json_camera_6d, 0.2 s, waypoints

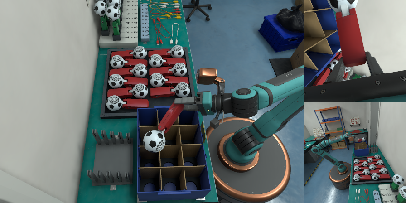R 105 12 834, -92 3 39, -37 -41 -83, 48. Base. Camera 1014, 0 -55 -83
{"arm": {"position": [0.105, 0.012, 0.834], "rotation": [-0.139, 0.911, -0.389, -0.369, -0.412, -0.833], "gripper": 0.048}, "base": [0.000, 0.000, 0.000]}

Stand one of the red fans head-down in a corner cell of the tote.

{"arm": {"position": [0.069, 0.055, 0.772], "rotation": [0.069, 0.994, -0.081, -0.346, -0.053, -0.937], "gripper": 0.038}, "base": [0.000, 0.000, 0.000]}
